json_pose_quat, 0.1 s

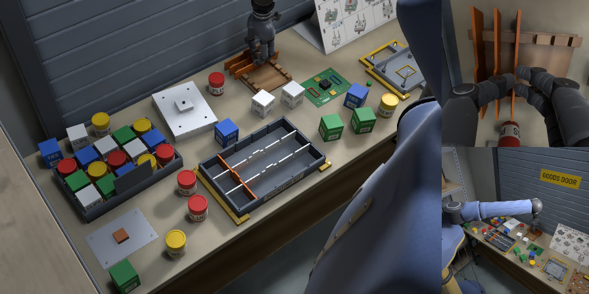R 699 -741 66, 0 1 -100, -92 38 0, 0, tips 0 -11 175, 15 9 177, -15 9 177. Base. Camera 125 452 1268, 32 -52 -79, -85 -52 0
{"arm": {"position": [0.699, -0.741, 0.066], "rotation": [0.004, -0.557, 0.831, 0.001], "gripper": 0.000, "thumb": [0.000, -0.011, 0.175], "index": [0.015, 0.009, 0.177], "middle": [-0.015, 0.009, 0.177]}, "base": [0.000, 0.000, 0.000]}

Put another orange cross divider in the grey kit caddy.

{"arm": {"position": [0.700, -0.741, 0.068], "rotation": [0.004, -0.556, 0.831, 0.001], "thumb": [0.000, 0.015, 0.160], "index": [0.015, -0.012, 0.167], "middle": [-0.015, -0.013, 0.167]}}
